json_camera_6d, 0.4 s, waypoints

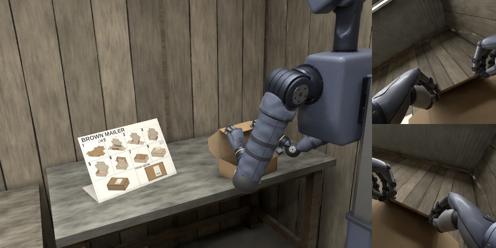R 337 13 1618, -80 -6 60, -9 -97 -22, 0, tips 14 39 124, 20 51 125, 3 54 125, -13 54 122, -27 50 109. L 222 41 1544, -24 -19 95, 9 97 22, 0, tips 15 -38 124, 23 -50 125, 4 -53 125, -13 -53 122, -28 -49 110. Base. Camera 1522, -4 -95 -30
{"right": {"position": [0.337, 0.013, 1.618], "rotation": [-0.595, 0.233, -0.769, -0.093, -0.970, -0.223], "gripper": 0.000, "thumb": [0.014, 0.039, 0.124], "index": [0.020, 0.051, 0.125], "middle": [0.003, 0.054, 0.125], "ring": [-0.013, 0.054, 0.122], "little": [-0.027, 0.050, 0.109]}, "left": {"position": [0.222, 0.041, 1.544], "rotation": [0.965, -0.141, 0.219, 0.092, 0.971, 0.221], "gripper": 0.000, "thumb": [0.015, -0.038, 0.124], "index": [0.023, -0.050, 0.125], "middle": [0.004, -0.053, 0.125], "ring": [-0.013, -0.053, 0.122], "little": [-0.028, -0.049, 0.110]}, "base": [0.000, 0.000, 0.000]}

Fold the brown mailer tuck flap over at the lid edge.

{"right": {"position": [0.345, 0.001, 1.600], "rotation": [-0.602, 0.167, -0.781, -0.202, -0.978, -0.052], "gripper": 0.003, "thumb": [0.014, 0.035, 0.125], "index": [0.023, 0.053, 0.124], "middle": [0.003, 0.056, 0.125], "ring": [-0.013, 0.056, 0.122], "little": [-0.027, 0.053, 0.109]}, "left": {"position": [0.229, 0.029, 1.526], "rotation": [0.957, -0.209, 0.202, 0.203, 0.978, 0.050], "gripper": 0.004, "thumb": [0.015, -0.035, 0.124], "index": [0.024, -0.053, 0.125], "middle": [0.004, -0.056, 0.126], "ring": [-0.013, -0.056, 0.122], "little": [-0.028, -0.052, 0.110]}, "base": [0.000, 0.000, 0.000]}
